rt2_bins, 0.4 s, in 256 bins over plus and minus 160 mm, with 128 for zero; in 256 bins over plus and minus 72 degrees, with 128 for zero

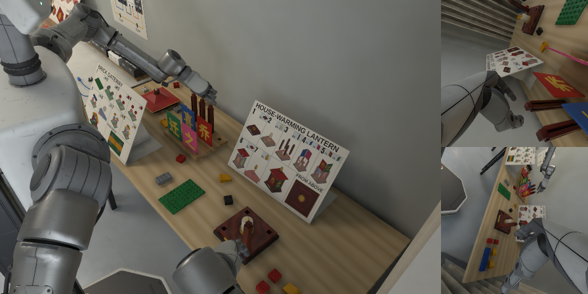R 289 -431 333, 42 -31 -85, 37 92 -15, 104, tips 9 -10 133, 25 112 135, 7 113 135, -11 113 131. L 672 358 208, 59 10 -80, -16 99 0, 22, tips 14 -24 134, 16 -77 135, 7 -47 80, -11 -43 71. Base. Camera 61 -699 1031, 40 63 -67, 85 -53 1

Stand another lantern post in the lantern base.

0 128 128 128 128 128 128 0 128 128 128 128 128 128 128 128 128 128 128 128 128 128 93 128 128 128 207 128 127 128 128 130 128 128 128 128 128 128 128 128 128 128
